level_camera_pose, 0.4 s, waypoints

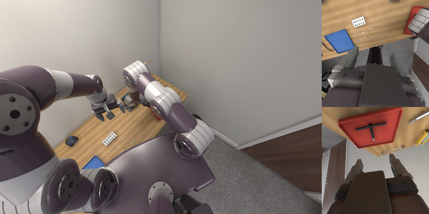R -36 789 484, 55 77 33, -51 0 86, 80. L -237 545 264, 0 100 0, 91 0 42, 94. Camera 931, 0 87 49, 100 0 0
R491697371555577533449500586080 L441636316500600500591500542094

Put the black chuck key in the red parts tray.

done
